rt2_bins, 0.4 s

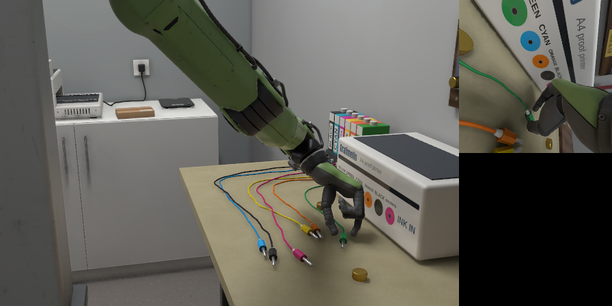R 244 -619 24, -55 18 -82, -31 -95 -1, 12, tips 15 28 124, 16 66 126, 6 44 74, -10 40 66. Base. Camera -617 -187 461, 94 -21 -28, -22 -98 -1

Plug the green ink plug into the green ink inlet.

0 128 129 122 128 125 130 249 128 133 128 129 120 128 128 128 128 128 128 128 128 128 128
